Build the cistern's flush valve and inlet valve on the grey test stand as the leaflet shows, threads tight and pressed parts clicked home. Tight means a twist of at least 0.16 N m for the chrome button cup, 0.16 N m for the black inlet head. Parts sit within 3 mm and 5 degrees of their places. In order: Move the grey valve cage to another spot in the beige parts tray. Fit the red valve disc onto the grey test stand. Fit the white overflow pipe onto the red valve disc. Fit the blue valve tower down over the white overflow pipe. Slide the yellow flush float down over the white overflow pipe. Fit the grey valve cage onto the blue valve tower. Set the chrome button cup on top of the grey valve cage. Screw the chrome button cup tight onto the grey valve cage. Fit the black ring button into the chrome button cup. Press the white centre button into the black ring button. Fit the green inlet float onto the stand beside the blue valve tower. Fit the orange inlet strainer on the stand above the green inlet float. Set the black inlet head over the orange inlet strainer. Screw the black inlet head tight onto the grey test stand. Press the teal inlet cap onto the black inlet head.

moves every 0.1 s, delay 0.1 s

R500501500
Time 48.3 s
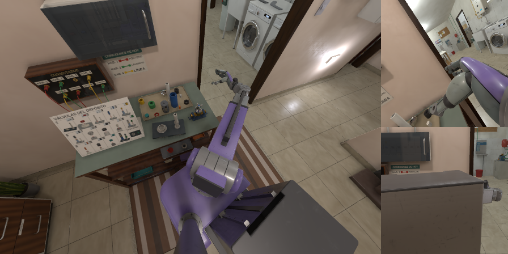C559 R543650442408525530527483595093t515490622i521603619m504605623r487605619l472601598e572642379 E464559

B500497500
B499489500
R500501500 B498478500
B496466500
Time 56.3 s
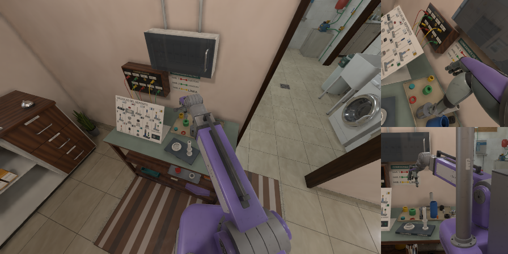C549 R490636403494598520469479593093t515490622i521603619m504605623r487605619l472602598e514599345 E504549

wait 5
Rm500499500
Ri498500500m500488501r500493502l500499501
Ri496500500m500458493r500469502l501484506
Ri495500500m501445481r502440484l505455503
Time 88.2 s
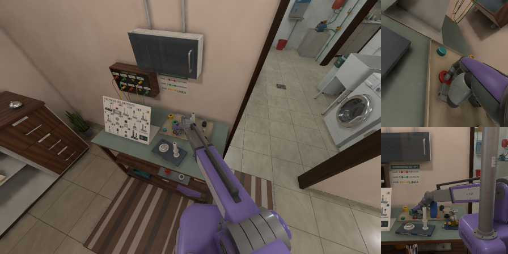C550 R471719419498600502430497571000t517536604i519558604m506536587r492531578l482532570e502664378 E504549

Rt500500499i500498499m500499498r500500497l501500498
R500502500m500498496r500499496l501499496
R500502499t500503499i500497499m500498496r500499496
Rm500498496r500499496l501499496
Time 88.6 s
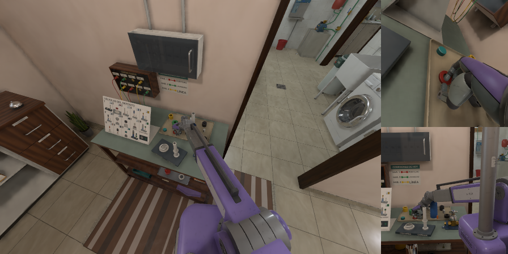C550 R470719419498600502430497571000t517536603i519557603m506535584r492531576l482532567e502664378 E504549

R501502499m500499496r500499496l501500497
Rm500499496r500499496l501500497
Rr500499496
Rm500500497r500500497
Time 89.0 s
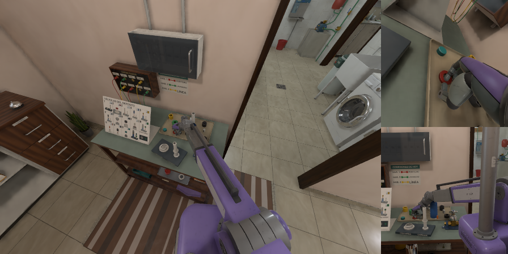C550 R470719419498600502430497571000t517537603i519557604m507533579r492529571l483531563e502664378 E504549

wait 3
R501501500
R501500500
R501498500
R501491499
R500483498501500500500
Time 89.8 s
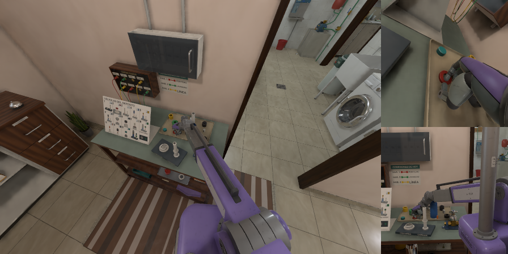C550 R471718419498600502430497571000t517537604i519557604m507534577r492529570l483531562e502663378 E504549

R499471496503500500500i501497498r500500498
R497462492505501501500
R494458484510502503500
R489460475514502505500
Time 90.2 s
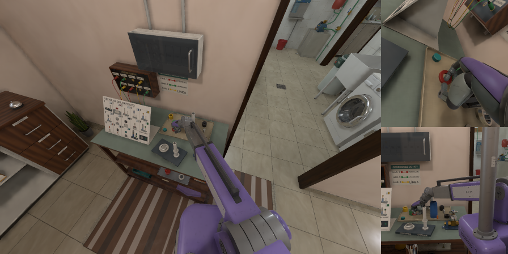C550 R470706417497600507431493572000t517537604i519557604m507534577r492529570l483531562e502652371 E504549

R485468466516502506500
R483475460514503506500
R481483456506504503500
R481490456496503500500
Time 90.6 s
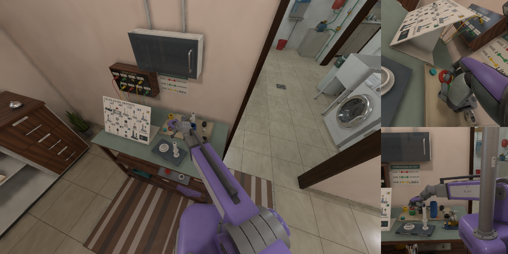C550 R463693404490596526434474571000t517537604i520557604m507534577r492529570l483531562e499647349 E504549

R484498463489502496500
R487502470485502493500
R490506476483502492500
R491508479483501491500
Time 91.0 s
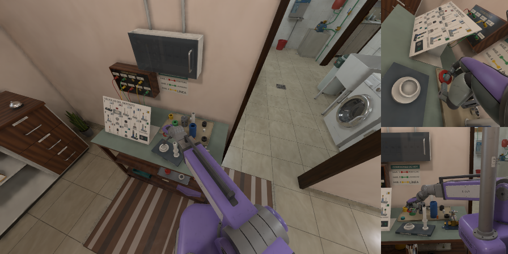C550 R457692389498599512436490576000t517537604i520557604m507534577r492529570l483531562e491641343 E504549

R492511481483501491500
R493514482484501491500
R494519484485501491500
R496524487488501492500
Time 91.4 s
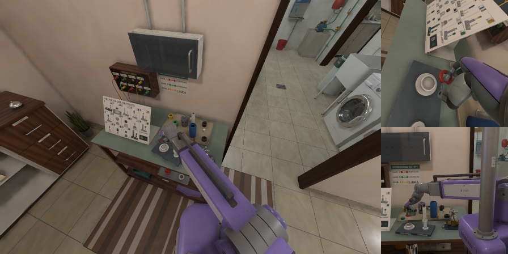C550 R454697381510599489438515577000t517537604i520557604m507534577r492529570l483531562e482641347 E504549

R498524492492500495500
R499520496
R500511499
hold
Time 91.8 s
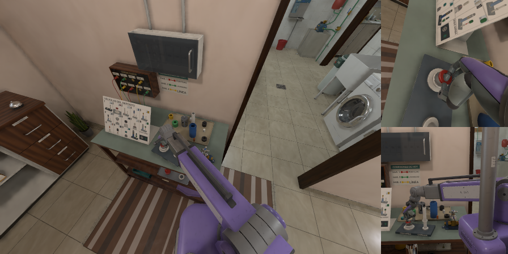C550 R454705377517597480439526575000t517537604i520557604m507534577r492529570l483531562e479647349 E504549

hold
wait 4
R502502499
R502504498
R502505498t501502499
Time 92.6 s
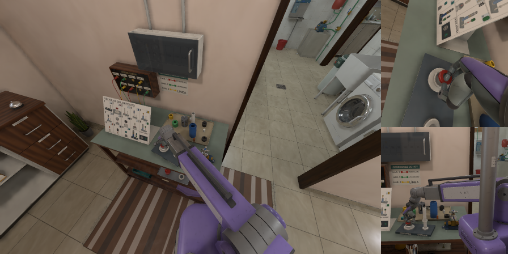C550 R454706377517597480439526575000t517537604i520557604m507534577r492529570l483531562e480647348 E504549

R502505498
R501506499
R501506500i500498499
R501506500m500500501r499500499
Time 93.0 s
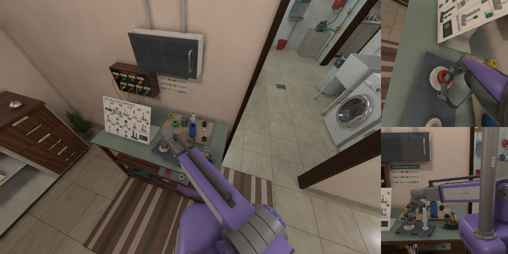C550 R454708377517597480439526575000t518537604i520557604m507534577r492529570l483531562e480649348 E504549

R501506500
Rl501500501
hold
hold
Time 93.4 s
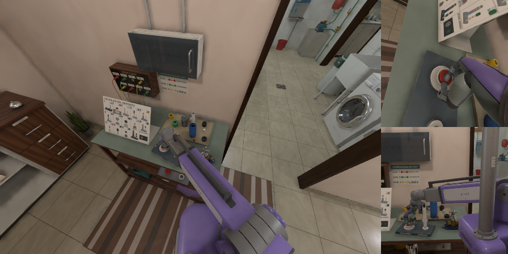C550 R454710377517597480439526575000t518537604i519557604m507534578r492529570l483531562e480650348 E504549

hold
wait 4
Rt500501499i500499499r500500499l500500501
Rt500500499i500499500r500500499l500500501
Rt500499500i500501500r499500500l501500500
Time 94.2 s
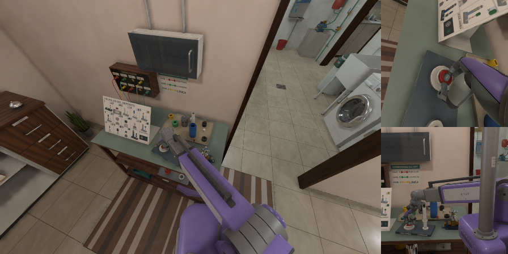C550 R454710377517597480439526575000t518537603i519557604m507534578r492529570l482531562e480650348 E504549

R501500499t500498501i500503501m500500502r500500501l500500501
Rt500495501i499506501m500501504r500501503l500501502
Rt500494502i499506501m500501505r500500504
Rt500496500m500501505r500500504l500501502
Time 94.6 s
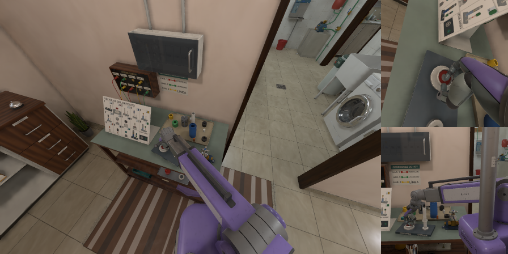C550 R454710377517597480439526575001t518533604i518562605m507534582r492530573l482532564e480650348 E504549

Rm500501503r500501505l500501505
Rm500501503l500501505
Rm500501502l500500505
hold
